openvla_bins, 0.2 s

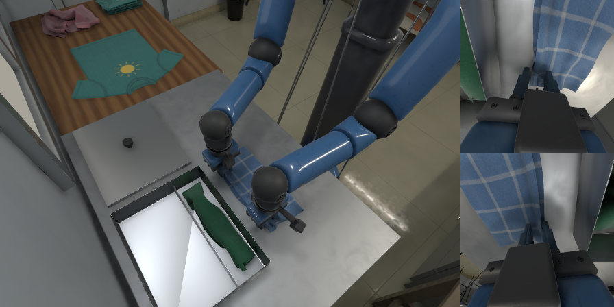R -18 50 838, 8 52 85, -81 53 -26, 22. L 98 181 746, 7 53 85, 81 -53 26, 33. Base. Camera 729, 2 -58 -81

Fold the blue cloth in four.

128 128 128 128 128 128 60 128 128 128 128 128 128 94 128 128 128
